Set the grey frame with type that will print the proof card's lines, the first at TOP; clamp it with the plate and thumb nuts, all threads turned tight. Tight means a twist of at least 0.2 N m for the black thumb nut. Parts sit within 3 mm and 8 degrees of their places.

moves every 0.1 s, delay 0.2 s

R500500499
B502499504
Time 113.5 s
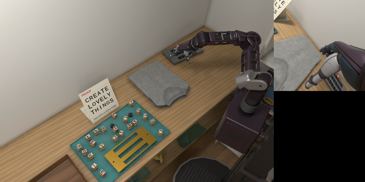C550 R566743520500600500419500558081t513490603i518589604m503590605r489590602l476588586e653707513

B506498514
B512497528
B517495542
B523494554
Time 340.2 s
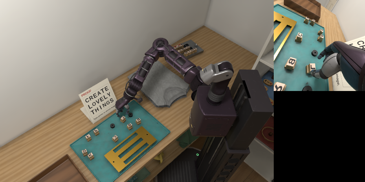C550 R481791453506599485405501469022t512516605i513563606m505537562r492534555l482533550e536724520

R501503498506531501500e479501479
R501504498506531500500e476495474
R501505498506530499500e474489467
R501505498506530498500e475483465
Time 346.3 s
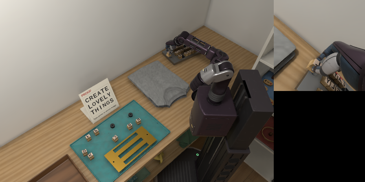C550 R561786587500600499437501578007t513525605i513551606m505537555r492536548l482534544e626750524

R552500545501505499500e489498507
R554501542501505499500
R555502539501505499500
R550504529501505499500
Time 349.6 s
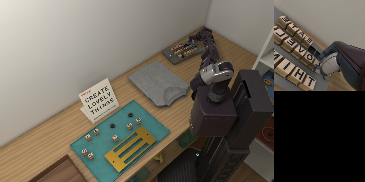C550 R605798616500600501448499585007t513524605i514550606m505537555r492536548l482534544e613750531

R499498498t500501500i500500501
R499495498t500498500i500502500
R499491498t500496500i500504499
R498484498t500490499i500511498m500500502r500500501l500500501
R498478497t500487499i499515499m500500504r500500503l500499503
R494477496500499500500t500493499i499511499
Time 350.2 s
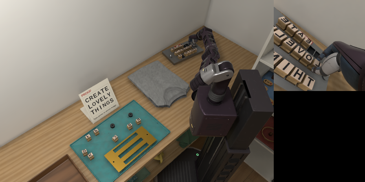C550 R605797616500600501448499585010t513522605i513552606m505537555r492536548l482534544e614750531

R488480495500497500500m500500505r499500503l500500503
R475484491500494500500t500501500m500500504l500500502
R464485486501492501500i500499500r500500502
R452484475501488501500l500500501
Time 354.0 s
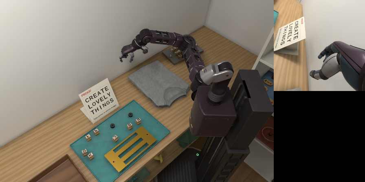C550 R483750520488599499402488487025t513513604i513565605m505537562r492534555l482532550e575731538

R450500446500491501500e446494478
R453500443500492502500e448493474
R458501439500493502500e452493471
R462501436500493502500
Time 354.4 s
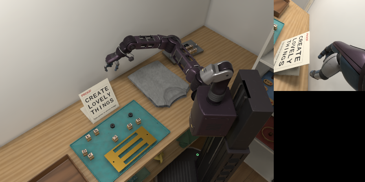C550 R462750500488599497404487475025t513513604i513565605m505537562r492534555l482532550e553727531

R468501433500493501500
R472503431500494501500
R476508431500495501500
R478515431500496502500e467502460
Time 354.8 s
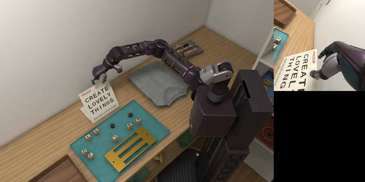C550 R447750475487599495407486466025t513513604i513565605m505537562r492534555l482532550e534724519

R481522433500497501500e471504459
R484528434500497501500
R486534435
R488538437499498501500
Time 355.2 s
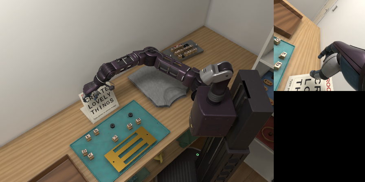C550 R438757449487599495409486461025t513513604i513565605m505537562r492534555l482532550e520725503

R491540439499498501500
R493542440500498501500
R494546442e489523449
R496548446500499502500e493524451
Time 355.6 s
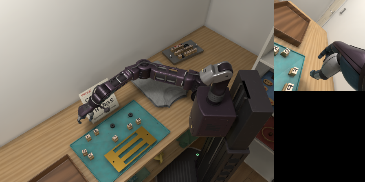C550 R434770427487599493410485458025t513513604i513565605m505537562r492534555l482532550e511732485

R498544456e496523456
R499538466
R499526478
R500517486
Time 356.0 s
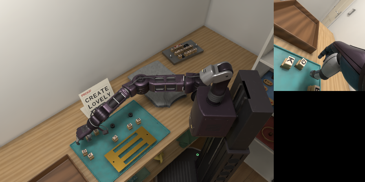C550 R432789405486599493411485457025t513513604i513565605m505537562r492534555l482532550e507740466

R500507494
R501503497
hold
hold
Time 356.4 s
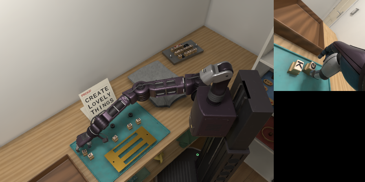C550 R431795400486599493411484457025t513513604i513565605m505537562r492534555l482532550e508745458

R501499500
R501502500t500505500i500496500
R501508500
R501513500500500499500t500505500i500496500
R502513500t500504500i500496500
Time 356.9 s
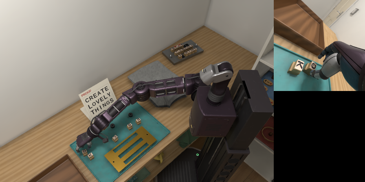C550 R431796400485599493411484457022t513515605i513563605m505537562r492534555l482532550e508745458

R501508500t500504500i500496500
R501503500t500504500i500496500
Rt500504500i500496500
Rt500504500i500496500
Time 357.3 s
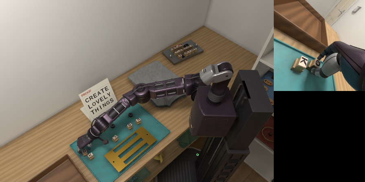C550 R432800400486599493411485457015t513520605i513558605m505537562r492534555l482532550e508748457

Rt500505500i500496500
Rt500503499
R501497499t500505499i501496499m500500498r500500498l501501498
R501493499t500507498i501493498m500500497l501500498
R501486499r500500497
R501480500m500500497l500500498
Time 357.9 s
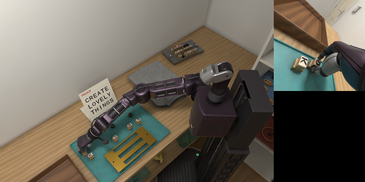C550 R432800400486599493411485457012t513523605i513557606m505537562r492534555l482532550e508748457

R501476500r500500498
R501477499
R502481501500499500500
R504487506500498500500m500500499r500501499l500501499
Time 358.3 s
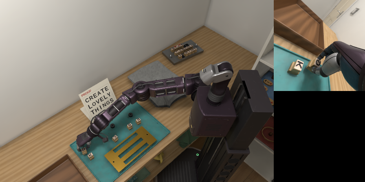C550 R432794400486599493411485457011t513523604i513556605m505537558r492534552l482533547e507745459

R508492516500497500500e500493526
R513497526500495500500e502494539
R520500538500492500500
R528501548500489500500
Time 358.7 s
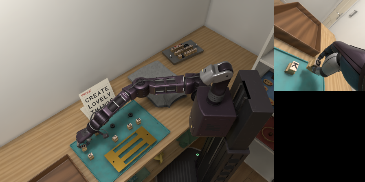C550 R433788402486599493412485455011t513523604i513556605m505537557r492534551l482534546e507742464

R534501555500488499500
R538502556500487499500
R541502554500486499500e531497565
R543502553500486499500e534497559
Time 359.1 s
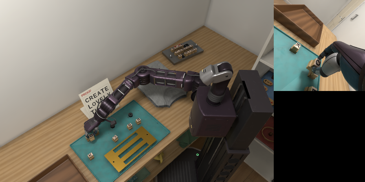C550 R442788419487599491418484444011t513523604i513556605m505537557r492535551l482534546e511741486

R546502550500486499500e538496555
R548503547500486499500
R546502541500487499500
R539500534500489499500
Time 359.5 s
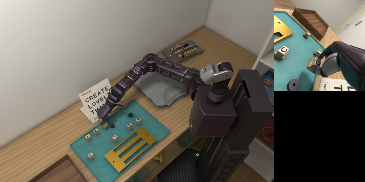C550 R458789440488599489430484431011t513523604i513556605m505537557r492535551l482534546e524740510

R530501524500491499500
R521501515500494499500
R512505507500496500500
R506511502
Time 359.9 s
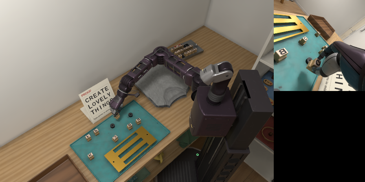C550 R474789454490599487440484421011t513523604i513556605m505537557r492535551l482534546e538740523

R502517500
R500519499
R500518499t502507499
R501514499
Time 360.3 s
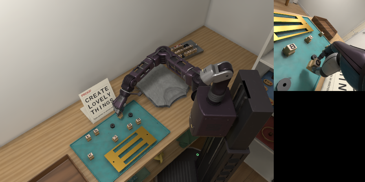C550 R477792456491599487443484419011t513523604i513556605m505537557r492535551l482534546e541742525

R501510500
R501507499
R500504499
hold
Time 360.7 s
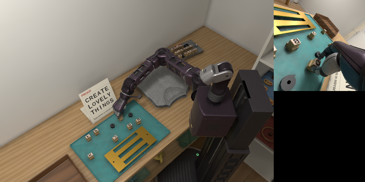C550 R477799456491599487443484419011t514523605i513556605m505537557r492535551l482534546e541745524

hold
Rt499506498
hold
hold
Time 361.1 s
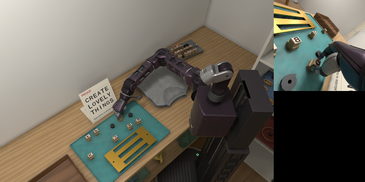C550 R477800456491599487443484419011t514523605i513556605m505537557r492535551l482534546e541745524

hold
R502500499
hold
R502500499
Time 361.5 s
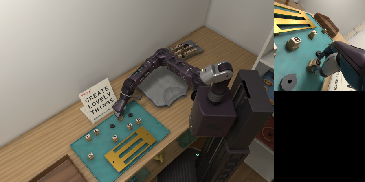C550 R477800456491599487443484419011t513523604i513556605m505537557r492535551l482534546e541745524

hold
hold
Rt500503500i500497500
R501498499t501500500i500499500
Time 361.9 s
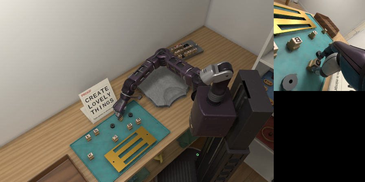C550 R477800456491599487443484419011t513523604i513556605m505537557r492535551l482534546e541745524

R501495499t500498500i500502500
R501491499t500496500i500504500
R500484499t500494500i500506500m500500501r500500501l500500501e501490502
R500479499m500500502r500500502
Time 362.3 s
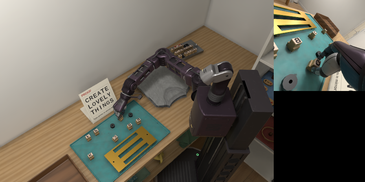C550 R477799456491599487443484419013t513521605i513557605m505537557r492535551l482534546e541745524

R498479499500503499500m500500504
R496483499500506499500m500500504r500500502l500500501
R491490498500511498500m500500503l500500501
R487496498500516497500m500500502r500500502l500500501
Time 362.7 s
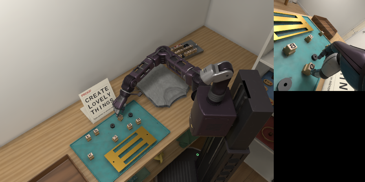C550 R477792456491599487441484421021t513516605i513563605m505537559r492534552l482534547e541741525

R482500498499523495500r500499502l500499503
R479500498498528495500
R478500497497531494500
R479500498497532495500
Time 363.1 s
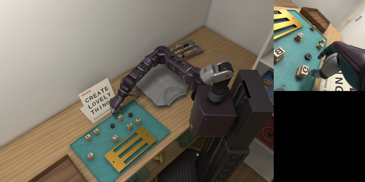C550 R471791456493599488423487437021t513516605i513563605m505537562r492534555l482533549e539740523

R482501498497532495500
R484500499496532496500
R488500499495532496500e488504488
R491500499495532497500e489502489
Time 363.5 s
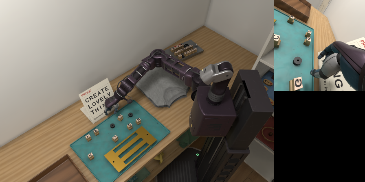C550 R463791455495599486404492474021t513516605i513563605m505537562r492533555l482533550e533742519

R497500499494532497500
R504502499494532498500
R516504500494532499500e496503495
R527506501494531499500e497495497
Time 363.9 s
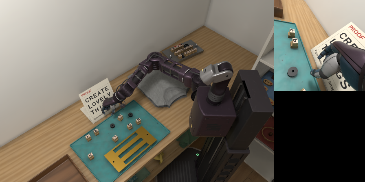C550 R460791455493598481402496517021t513516605i513563605m505537562r492533555l482533550e529743514

R535507502495524500500e501488503
R538508502497517500500e503489505
R531507502499509500500e503488505
R521505500499504499500e501489502
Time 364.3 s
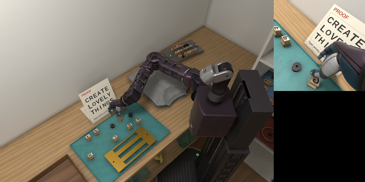C550 R470794456485596477414499551021t513516605i513563605m505537562r492533555l482533550e528743513

R511503499e500493500
R505501499500501499500
hold
hold
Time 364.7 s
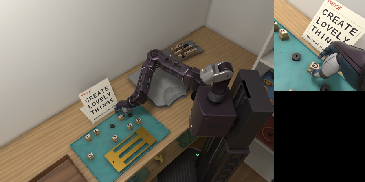C550 R477795456484596477418500557021t513516605i513563605m505537562r492533555l482533550e528739514

hold
R499506499500497500500t500505500i500494500e501498502
R499511500500494500500e501496501
R499513500t500505500i500494500e500494501
R500509500500497500500t500505500i500494500e499495499
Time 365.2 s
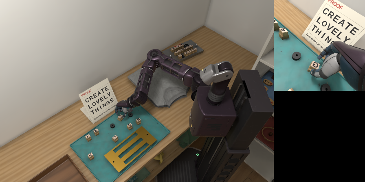C550 R477796456485596477417500556020t513517605i513562606m505537562r492533555l482533550e528739514

R500505499t499505500i500494500
Ri500494500
Rt500504500i501494500
R501500499t500502499i500497499
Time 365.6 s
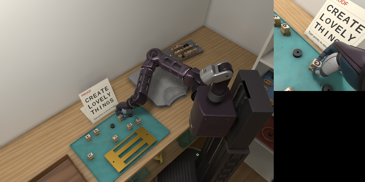C550 R477800456486596476415500552009t513524605i513553606m505537562r492533555l482533550e528737514

Rt501507498i501493498m500500499r500500499l501500499
R501499499t501508497i501492497m500500497r500500497l501500498
R501495499t501509498
R500490499i501492497m500500497l500500498e499488500
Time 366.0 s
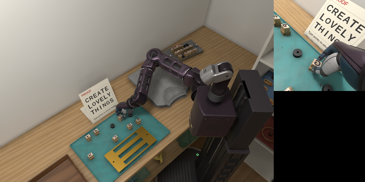C550 R477800456486596476415500552007t512524605i513551606m505537562r492533555l482533550e528737514

R500483499m500500497r500500498l500500498
R501477499i501492498r500500498e500474499
R501475499
R501475500m500500497r500500498l500500498
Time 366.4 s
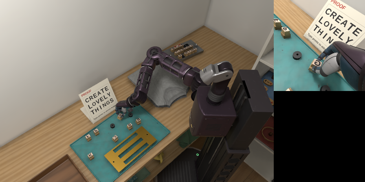C550 R477797456486596476415500552007t513525604i513551605m506537558r492533552l482533547e528734514

R502480505500501500500
R504486511500502500500
R508492523500503500500
R512496536500505500500r499501499l500501499
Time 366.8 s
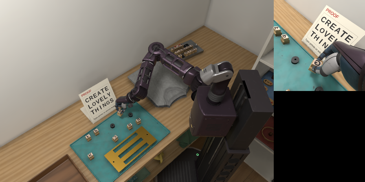C550 R477787457486596476415500552007t513525604i513551606m506537555r492533550l482533545e529727515

R518499551500507500500
R523500561500509500500
R527500566500509500500
R530499567501509500500r500501499l500501500
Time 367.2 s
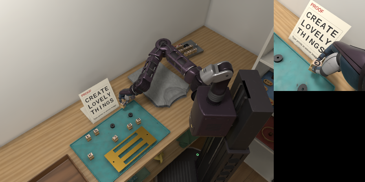C550 R482786473484596477419500559007t513525604i513551606m506537554r491534549l482534544e540727524

R532499567501509500500
R534500565500509499500
R535500563500508499500
R537500562500508500500e573520501
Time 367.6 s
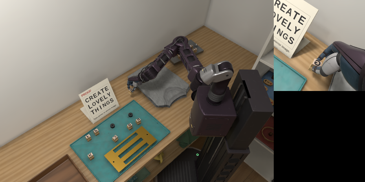C550 R494786499481596479427500568007t513525604i513551606m506537554r491535548l482535544e566732536

R539500561501508500500e570521495
R541500561500507500500e567521489
R542500559500506500500e561514485
R544500558500506500500e554512482
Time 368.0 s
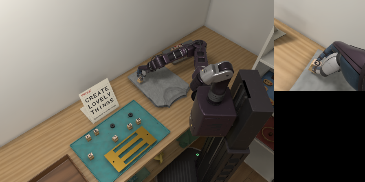C550 R509786524479596481434500575007t513525604i513551606m506537554r491535548l482535544e595740538

R546500556501506500500e549509480
R548500555501505500500e541505480
R550500553501504499500e537503480
R551500552500504499500
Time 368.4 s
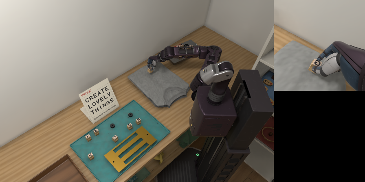C550 R526786546478596483440500580007t513525604i513551606m506537554r491535548l482535544e616745531

R552500550500504500500
R554500548501503500500
R557500546501503500500e518502486
R558500544e513505489
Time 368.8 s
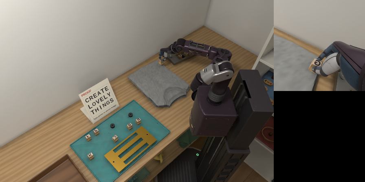C550 R547786566477596484444501583007t513525604i513551606m506537554r491535548l482535544e629745523

R559501541500502499500e508507492
R560502539501502499500e505508494
R553504531
R543506523
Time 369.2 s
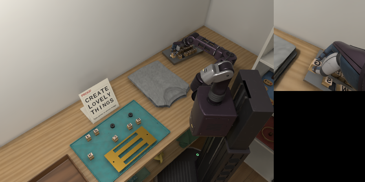C550 R570786583476596484447501585007t513525604i513551606m506537554r491535548l482535544e635746518

R528505514
R517504509
R508502503
hold
